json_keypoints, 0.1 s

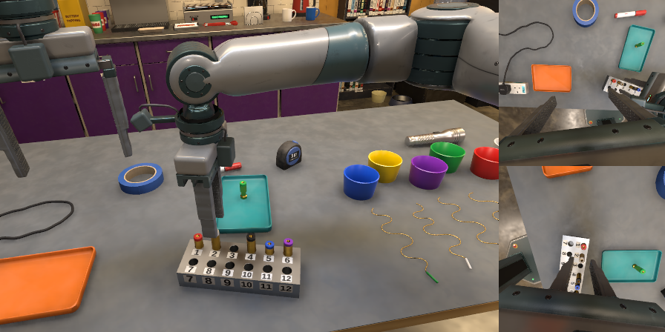R 588 41 102, 0 0 -100, 88 -47 0, 40. L 623 220 256, 0 0 -100, 0 -100 0, 128. Camera 161 112 481, 80 -27 -53, -34 -94 -4
{"right": {"points": [588.2, 40.9, 222.1, 561.8, 54.8, 102.1, 614.4, 26.7, 102.1]}, "left": {"points": [623.5, 219.8, 376.4, 623.4, 145.8, 256.4, 623.3, 293.8, 256.3]}}

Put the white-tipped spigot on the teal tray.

{"right": {"points": [588.7, 41.1, 204.5, 562.3, 55.0, 84.6, 614.9, 26.8, 84.5]}, "left": {"points": [623.5, 219.4, 376.4, 623.4, 145.5, 256.4, 623.3, 293.5, 256.5]}}
